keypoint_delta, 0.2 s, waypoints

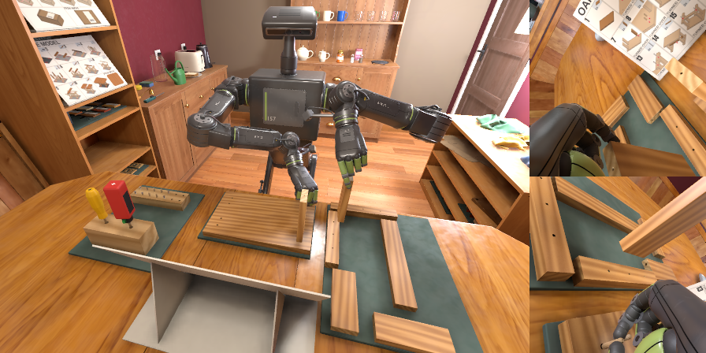R 135 576 682, -8 98 -19, 54 -12 -83, 0, tips 18 37 106, 19 53 108, 6 44 65, -10 42 58, -22 41 53. L 231 397 591, 29 96 -6, 23 -1 97, 37, tips 16 -10 125, 15 -82 126, 6 -44 67, -10 -41 59, -22 -41 54. Base. Camera 1397, 0 56 83, 100 0 0

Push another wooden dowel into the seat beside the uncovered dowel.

R499506498t500503499i501497498m500500499r500500500l501500501 L500500501495499484502499512t500494500i500506499m500500500r500500501l500500500 B500500500
